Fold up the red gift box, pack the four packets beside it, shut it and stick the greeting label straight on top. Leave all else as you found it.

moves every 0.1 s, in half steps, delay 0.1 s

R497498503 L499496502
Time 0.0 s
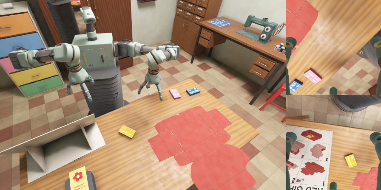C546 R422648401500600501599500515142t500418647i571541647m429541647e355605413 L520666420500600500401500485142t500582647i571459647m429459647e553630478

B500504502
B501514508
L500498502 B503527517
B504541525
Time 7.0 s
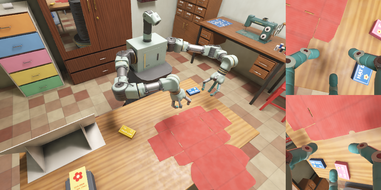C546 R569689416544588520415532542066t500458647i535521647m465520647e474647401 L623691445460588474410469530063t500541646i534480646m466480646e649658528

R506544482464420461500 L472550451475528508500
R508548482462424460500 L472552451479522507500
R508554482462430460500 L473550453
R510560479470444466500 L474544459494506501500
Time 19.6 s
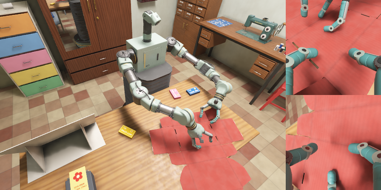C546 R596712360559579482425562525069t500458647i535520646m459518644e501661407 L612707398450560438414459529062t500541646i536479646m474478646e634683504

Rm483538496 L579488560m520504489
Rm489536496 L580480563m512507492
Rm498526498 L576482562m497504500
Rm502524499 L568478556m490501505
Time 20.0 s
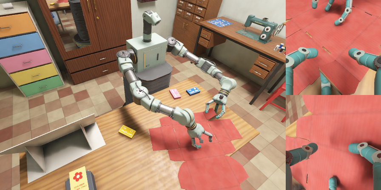C546 R596712360559579484425561526080t500458647i535520646m446530645e501662407 L624706407451560437413460529053t500541646i536479646m495479636e639683513

Rm505522500 L554476545m481499508
Rm508521500 L531484528m477498508
Rm511519500 Lm480498506
Rm513517501 Lm487499503
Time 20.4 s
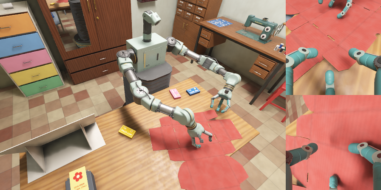C546 R596712361559580485425560526078t500458646i535520646m449530646e501662407 L634703416451560436413460529058t500541646i536479646m478480643e642680520

Rm515516501
Rm517514500
Rm519513500 Lm498500500
Rm521512499
Rm523510499
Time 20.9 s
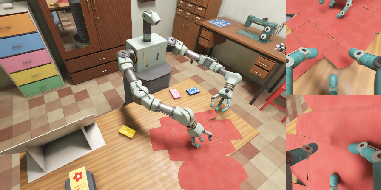C546 R596712362558580486424560526076t500458646i535520646m453528647e502662407 L634703416451560437413460529066t500541646i536479646m465480646e642680520

Rm525509499 L499502496
Rm526507498
Rm524507498
Ri501501501m515510499
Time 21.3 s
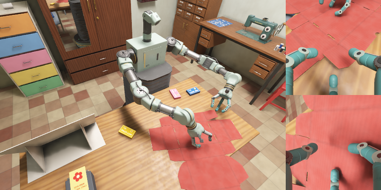C546 R596713362558580485424560526063t500458646i534519646m470522646e502662407 L634703416451560437413460529066t500541646i536479646m464480646e642680519

Ri502502501m510512499
Ri503503501m506514500
Rm502515500 L498496499
R494510493t500492500i512509501m492521501 L495476503
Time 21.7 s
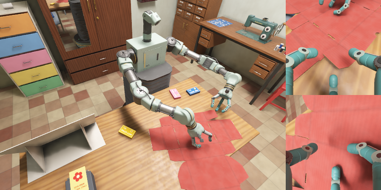C546 R596713362558580483424560525059t500458647i534518646m476520645e501662407 L634703416451560437413460529066t500541646i536479646m464480646e642680519

R492496494t500483500i523515500m480527500 L490452509500502500500
R493476496t500476500i534521498m467533498 L470450538501508498500
R490462502499498502500t500477500i540525494m456536494 L447466574501518498500
R490462519498488509500t500477500i536523490m450536486 L426488605503524495500
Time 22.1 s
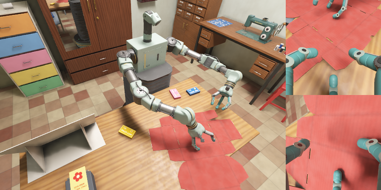C546 R596710360557580482424560525104t500438647i558533646m462534647e501661407 L632697419450560438414460531066t500541646i536479646m464480646e644677521

R490472537496476517500t500484500i512507499m460523485 L418500617503528497500
R488480548493464524500i496497504m480504492 L417504620503528497500
R485488553494460528500t500496499i489493506m503485507 L416506618503528497500
R484492553494458528500t500499500i492495504m511482512 L425506603503526497500
